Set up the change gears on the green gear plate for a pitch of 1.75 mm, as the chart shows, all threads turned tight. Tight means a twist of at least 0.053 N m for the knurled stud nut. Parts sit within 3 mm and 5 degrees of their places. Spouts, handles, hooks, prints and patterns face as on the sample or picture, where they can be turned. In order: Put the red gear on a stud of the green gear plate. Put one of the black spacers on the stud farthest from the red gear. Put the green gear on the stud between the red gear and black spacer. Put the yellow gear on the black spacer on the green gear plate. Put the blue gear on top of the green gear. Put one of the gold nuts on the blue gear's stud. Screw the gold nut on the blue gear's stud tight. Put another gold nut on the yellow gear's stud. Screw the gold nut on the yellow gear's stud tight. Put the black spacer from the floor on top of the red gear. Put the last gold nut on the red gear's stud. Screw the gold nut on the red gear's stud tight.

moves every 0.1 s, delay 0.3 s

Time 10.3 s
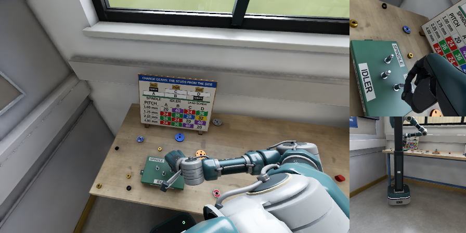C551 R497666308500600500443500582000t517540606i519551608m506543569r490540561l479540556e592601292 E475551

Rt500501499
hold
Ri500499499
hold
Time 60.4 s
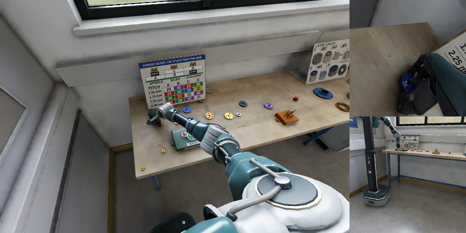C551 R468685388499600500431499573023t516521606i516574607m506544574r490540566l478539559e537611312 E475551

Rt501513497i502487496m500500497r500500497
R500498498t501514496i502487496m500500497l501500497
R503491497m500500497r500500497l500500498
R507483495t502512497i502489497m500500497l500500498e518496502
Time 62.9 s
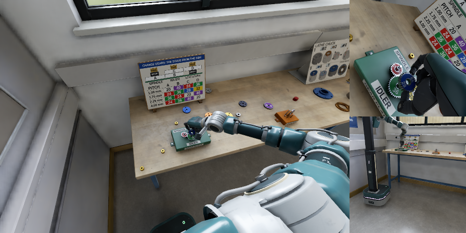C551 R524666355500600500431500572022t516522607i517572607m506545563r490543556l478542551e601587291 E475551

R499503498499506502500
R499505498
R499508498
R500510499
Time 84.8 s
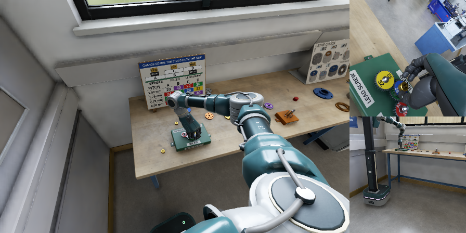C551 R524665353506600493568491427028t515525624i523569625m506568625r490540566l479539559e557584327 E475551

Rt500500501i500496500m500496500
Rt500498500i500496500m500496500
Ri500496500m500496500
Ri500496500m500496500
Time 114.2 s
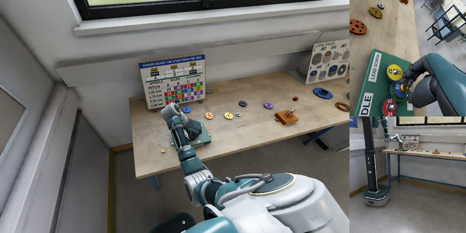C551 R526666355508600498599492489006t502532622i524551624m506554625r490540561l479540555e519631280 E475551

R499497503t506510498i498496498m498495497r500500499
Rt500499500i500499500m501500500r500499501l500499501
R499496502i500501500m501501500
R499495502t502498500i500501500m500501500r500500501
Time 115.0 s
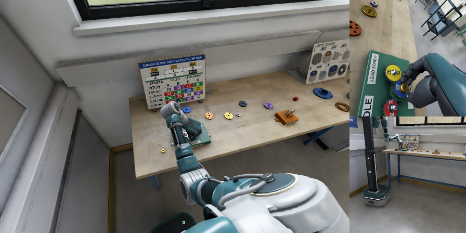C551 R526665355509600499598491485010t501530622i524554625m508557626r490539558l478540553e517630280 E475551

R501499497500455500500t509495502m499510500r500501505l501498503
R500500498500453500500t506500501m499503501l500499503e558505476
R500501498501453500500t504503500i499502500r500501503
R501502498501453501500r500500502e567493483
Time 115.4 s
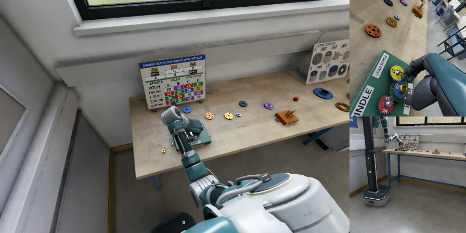C551 R526664356509600502597491524026t507523623i524564625m508566625r490540560l479539555e529634273 E475551

R500502498500456501500t502502500m500499500r500500502l500500501
R500501499500461500500
R500501499501473501500l500501501
R500500499501487501500
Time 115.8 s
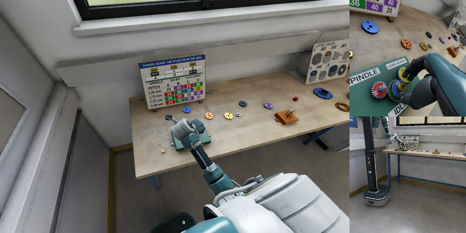C551 R526665356506600507559491580030t514524624i524568625m507569626r491540564l479538558e554635264 E475551

hold
hold
hold
R499500500t500505500i500496500m500494500
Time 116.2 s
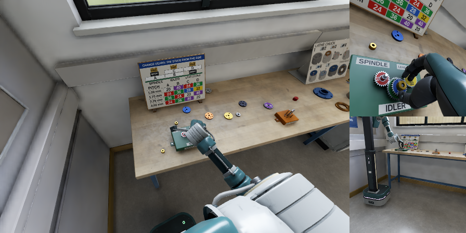C551 R525665355502600509522491597029t515525624i523569625m507569626r491541566l478539559e569630262 E475551

R498501501
Rt500502500i500496500m500494500
Rt501499500i500496501m500494500
Ri500496501m500494500
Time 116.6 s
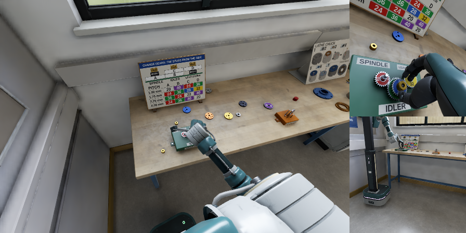C551 R525665356502600509522491597027t515526624i523568625m507567626r490541566l478539559e569630262 E475551

Ri500495500m500494500
Ri500493499m500494499
R499499499500502500500i500493500m500494500
R499499499500514500500i500494500m500495500
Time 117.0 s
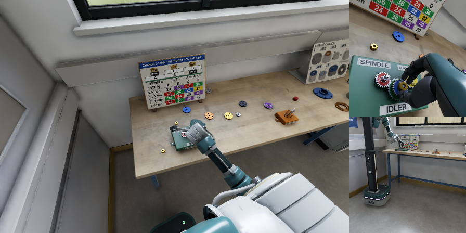C551 R525665356502600509522491597021t514525625i524563626m507559626r490541566l478539559e569630262 E475551

R499499499500528500500m500499500e463512503
R498499499500541500500t501511498i499496498m499497498
R498500499499551500500t502520495i498494497m499494496r500500497l501500498e441510521
R498499499499556500500t505526492i498492496m499490494e443503532
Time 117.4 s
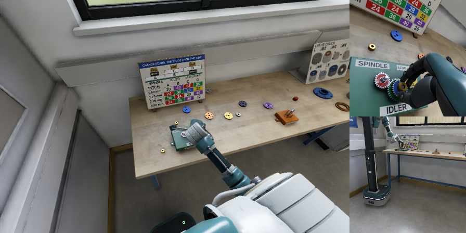C551 R525665356502600509530491595015t515524625i524556626m507553626r490541566l478539559e565631262 E475551

R499499500500555499500l501501497
R499498501500550499500t510523493i498490496m498486493r499500497
R499497500500541499500t514523494i498492497l500500498
R499497500500525499500t518522494m499485492r500500497l500500498
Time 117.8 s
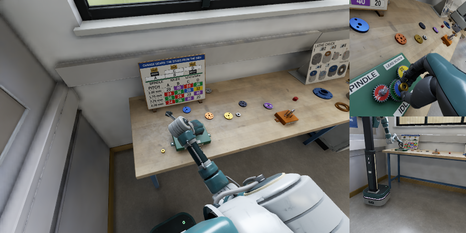C551 R525666356506600505583492555011t509528624i523554625m507554626r491541564l479539558e543635270 E475551

Ri498491497m503488494r500500497l500500498
Rt521520494i498490496l500501498
Rt522520494r500501497l500501498
Rt515515496i497493496m501489494
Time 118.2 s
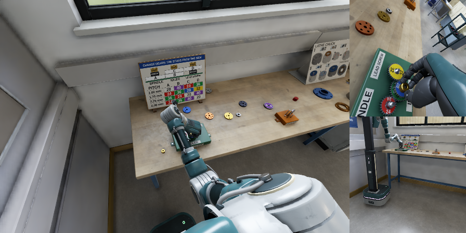C551 R526666355509600500600491502005t503532622i523552625m501552625r490540561l479540555e526632279 E475551

Rt505505499i498498499m500497498r500500501l500499500
R499496502t499500500i499501500m499500500l500499501
Rt500499500i500501500m499501500
R499495501501499501500t501498500i500502500m499501499
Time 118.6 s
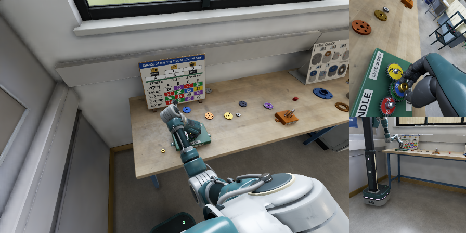C551 R526666355509600499600491500006t504531623i525552625m505552626r490541557l478541552e526632279 E475551

R499495500501489501500t502498500i500502500m499502499
R500496499500477500500t504495500i500507500m499506499r500500501l501500501
R501498498500465500500t508492501i500513500m500513498r500500503l500500503
R501499498500457500500t509494501m502513499r500500504
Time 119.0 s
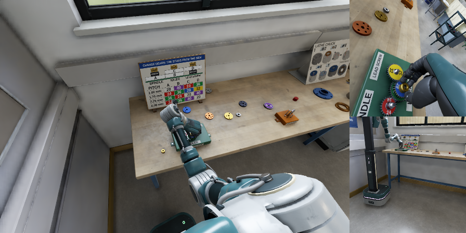C551 R526665356509600500600491501011t502529623i524554625m503556627r490541559l478540553e526632279 E475551

R500499498501453500500t507499501m503507500l500500503
R500500498501453500500t504503501r500500502
R500501498501453500500t503503501r500500502l500500502
R500502499500453500500m501499500r500500502e565483489
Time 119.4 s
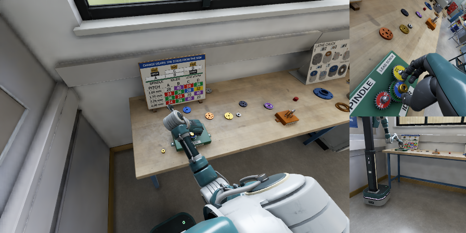C551 R526664356508600503589492546029t510522623i524565625m503567625r490540562l478540556e539635271 E475551

R501502499500458501500r500500502
R501502499500466501500l501500501
R500500499501480501500l501499501
hold
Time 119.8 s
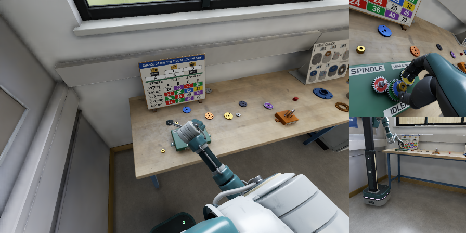C551 R525665356504600508539491592029t514524624i524568625m506569625r490540565l478540558e563632264 E475551

hold
hold
R499501499t500503500i500499500m500497500
R499502499t500506500i500497500m500495500
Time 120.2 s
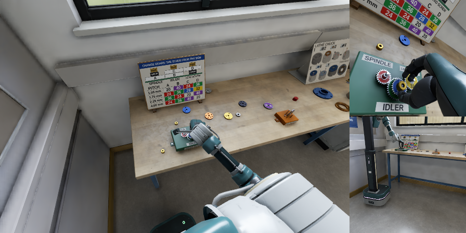C551 R525665356501600509507491599028t515525625i524568625m506568625r490540566l479539559e576626263 E475551

hold
Rt501500500i500497501m500495500
R499500500i500496500m500495500
Ri500496500m500495500
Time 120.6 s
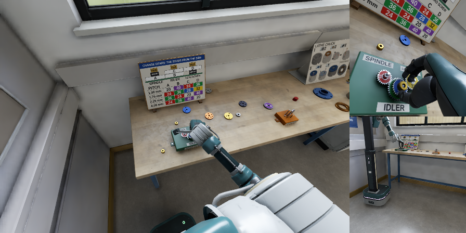C551 R525666356500600509508491599025t515527625i524567625m506566625r490540566l479539559e576626263 E475551

Ri500494500m500495500
R499499499500502500500m500495500
R499499499500513500500i500495500m500495500
R499499499500527500500i500494500m500495500e464517500
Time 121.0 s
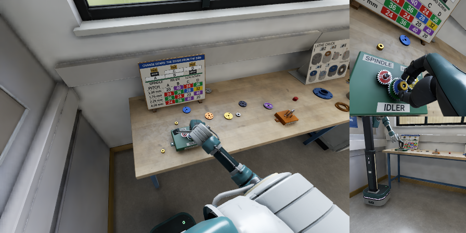C551 R524666356500600509508491599020t515526625i524562625m506560625r490540566l479539559e575626263 E475551

R498500499500541500500i499494500m500495500
R498500499500551500500t501511497i499497498m500498498r500500499e432520511
R498499499499555500500t503520495i498495497m500495496r500500497l500500498e438510525
R498499500499555499500t505526492i498493496m499491494l501500497e444501532
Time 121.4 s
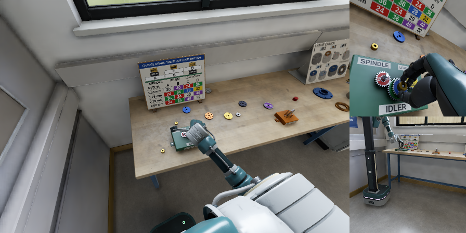C551 R524666356502600509526491596015t515525625i524557626m506554625r490540566l479539559e568630263 E475551

R499498501500550499500t508523494m499488494r500500497
R499497500500541499500t511523493i498492497m499487493r500500497l501501497
R499497500500524499500t515522493r500500497e470496514
Rt517521493m497485492r500500497l500500498
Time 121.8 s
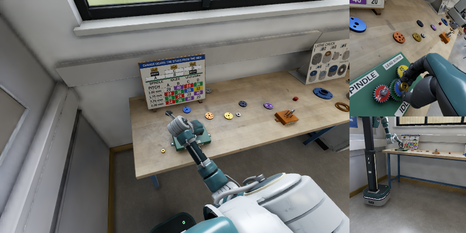C551 R525666356507600504585492552011t509528624i524554625m507555625r490540564l479539558e543635271 E475551

R499497500501502500500t519521494r500500497l500500498
hold
Rt514516496i498494497m503491495
R500497500t505505499i499498499m503499499r500500501
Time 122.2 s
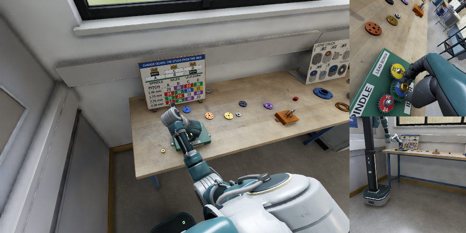C551 R526666355509600501598491516009t505531623i524553624m507556626r490540560l479540555e530634276 E475551

Rt500499500i499500500m501503501l500500501
R500496499t499498500i500501500m499503501
R501496497500499500500t500498500i500501500m499503500
R501497496500488500500t501498500i500502500m500503500
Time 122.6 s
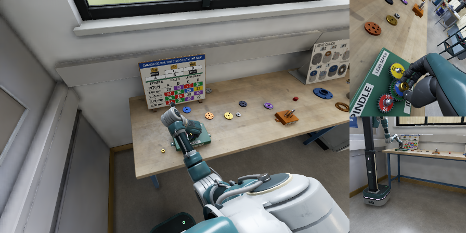C551 R526666355509600501598491516008t506531623i524554625m505552625r491540559l479540553e530634276 E475551

R500498497500474500500t502495500i500507500m500507500r500500501l500500501
R501498498500460500500t506494501i501513500m501512501r500500502l500500502
R501498498501452500500t507497501i500511500m502510500e559500477
R501499498501448500500t507501501i500506500r500500502l500500502
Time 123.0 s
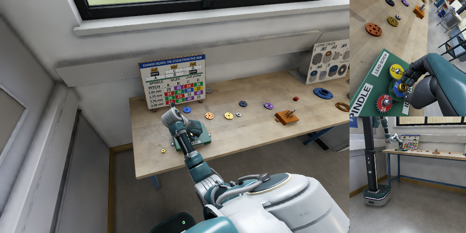C551 R526665355509600502597491523013t505528623i524557625m503556625r491540560l479540554e532634274 E475551

R500500498500447500500m502502500r500500502
R500500499500446501500t503502500m501501500l500500502e575474492
R500501499500446501500r500500502
R500501499500447501500t501500500r499500502l500500502e575451513
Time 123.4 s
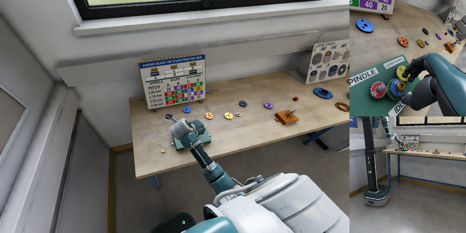C551 R526664355506600507563491577029t512523624i524568625m505567625r491540562l478540556e555634265 E475551

R500501499500448501500
R500501499500453501500r500500502
R501501500501462501500
R501499501501478501500r500500501l501499501
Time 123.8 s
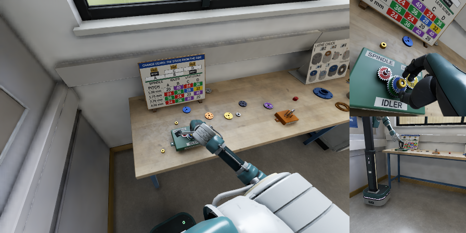C551 R525665355500600508490492599028t515525624i524568625m506568625r490540564l478540558e584620266 E475551

R501498501500492501500
R500499499
hold
R499500499t500502500i500498500m500497500
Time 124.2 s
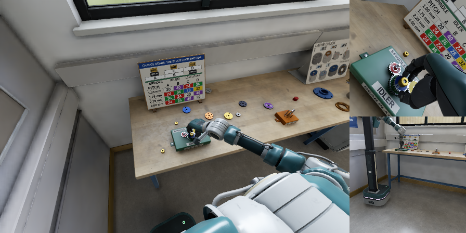C551 R525666354495600507440491580028t515525624i524569625m506568625r490540566l478539559e600600277 E475551

R496499502t500504500i500496500m500495500
R493498504t500504500
R494498502t500504500i500496500m500495500
Rt500501500i500496500m500495500
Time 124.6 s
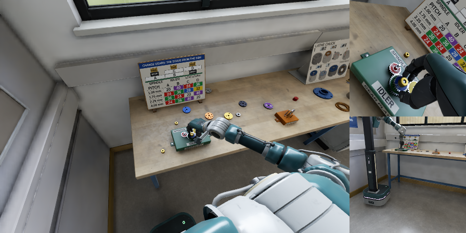C551 R525666354495600507439491579027t515525624i524568625m506568625r490540566l479539560e601599278 E475551

R498499499t501500500i500496500m500495500
R499499499500502500500i500496500m500495500
R499500499500511500500t501500500i500496500m500495500
R499500499500523500500i500496500m500495500
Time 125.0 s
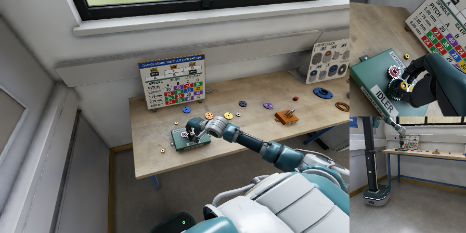C551 R523665355495600507439492579019t514528625i524563625m506561625r490540566l479539560e599600279 E475551

R498499498500536500500i500496500m500495500
R499499498500545500500i500496500m500495500
R499500499501549500500i500495500m500499499
R499500499500549499500t502507499i499499500m500496498e436542486
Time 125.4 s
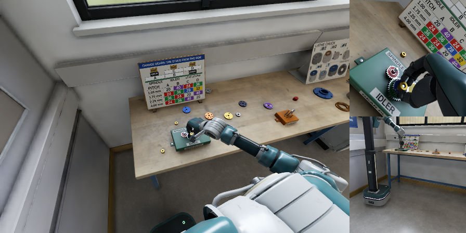C551 R523666356496600507453492588015t514526625i524558625m506555625r490540566l479539560e596607275 E475551

R499499498500549499500t503516496i498497498m500493496r500501498l500501498
R499499499500549499500t504524493i498494497m499488494r500500497l501500497
R499499499500549499500t506525492i498492496m498486492l501500497e434516512
R498498499500548499500m498485492r500500497l501500497
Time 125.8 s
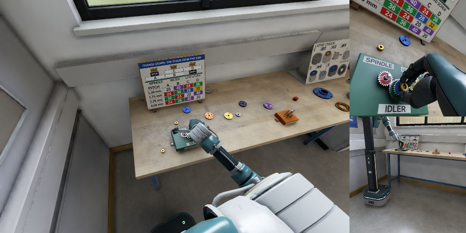C551 R524665356501600508517492598014t513525625i524555626m506555626r490540566l479539560e572628265 E475551

R498498500500543499500t512522493r500500497
R499498499500536500500t514522494r500500497l500500498
R498498499500521500500i499495498m499483491r500500497l500500498
R498498499500508500500t516521494l500500498
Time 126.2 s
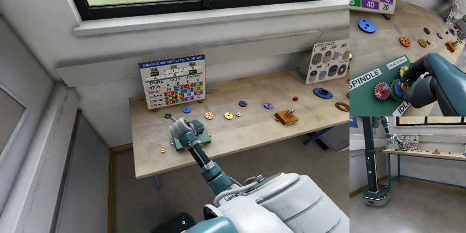C551 R524666356506600506577492564010t507529623i523553624m505556626r490540563l479539556e546635268 E475551

Rt517520494r500501497l500501498
Rt518520494i498493498m505486493l500501498
Rt513515496i498494498m504488493
R499497500t504505499i499498499m500496498r500500501l500499500
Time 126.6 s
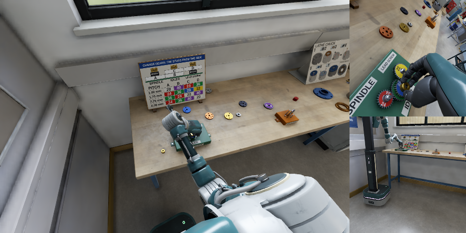C551 R525666356508600503593492536007t506531623i524553624m501554626r490540559l479539554e534635272 E475551

R498497501t499500500i500499499m495498499l500499501
Rt499499500i500501500m498500500r500499501
R499495499t501498500i500502500m499501499
R499490495500501500500t501498500i500503500m499501499
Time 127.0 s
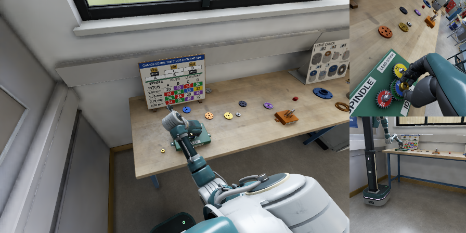C551 R524666356508600503593492536009t507531623i524554625m503555626r490541558l478540552e534635272 E475551

R498486489t504495500i500508500m500508498r500500502l501500502e504500499
R496489477500498500500t506493501i500512501m501512500
R495494467500494500500t507496501i500511501m503511500r500501505l500501504
R494500461499489501500t506499501m504506500l500500503
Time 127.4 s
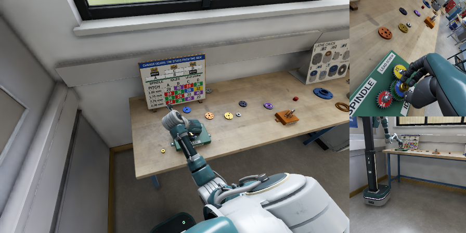C551 R524664355508600503593492535013t505529623i524556624m500557626r490540559l478539553e534635272 E475551

R493505458499485501500l500500503
R492510454499484501500t502501500m503500500r500500502
R491512450499485501500r500500502l500500502e526498456
R491512448499486501500m502500500e527495457
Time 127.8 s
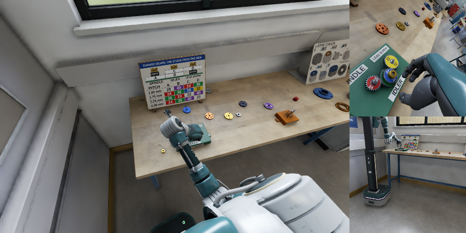C551 R522661344507600503590492543030t512523624i524568625m503569626r490540563l478540557e539637263 E475551

R491512448499486501500t501500500e527491458
R490512448499486501500e527488459
R490512448499486501500e527485462
R491512448498486501500e528483465
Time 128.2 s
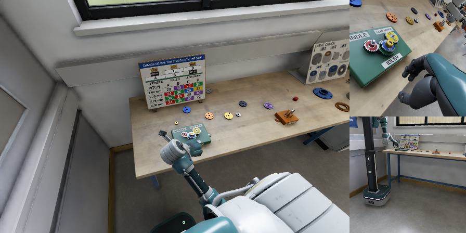C551 R519665324505600503578494562030t514524624i524569625m506569626r490540566l478539559e549636244 E475551

R491512448498486501500e528480468
R490512448499486501500e527479472
R490512449499486501500e526479476
R491511451499486501500e523480481
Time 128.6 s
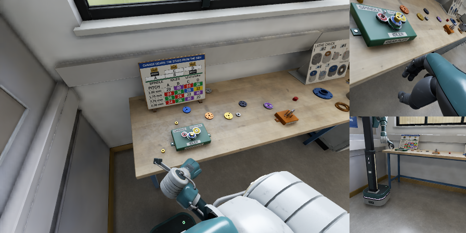C551 R515670302503600502564497577030t515524624i524569625m506569626r490541566l478539559e561630228 E475551

R491511455499487501500e520482485
R493509465499491501500e514487490
R495506477499494500500
R496503489
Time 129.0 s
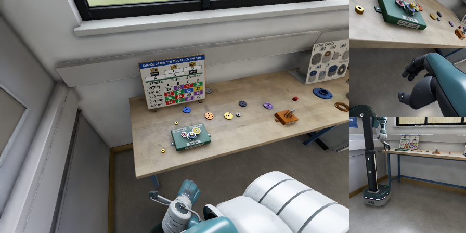C551 R511675280501600501546499589030t515524624i524569625m506569626r490541566l478539559e571621218 E475551

R498501497500499500500
hold
hold
hold
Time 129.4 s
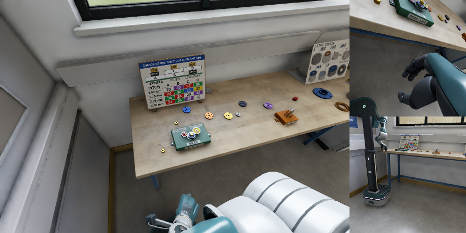C551 R509678269500600500537500593030t515524624i524569625m506569626r490541566l478539559e575617215 E475551

R499500501
R498500502
hold
hold
hold
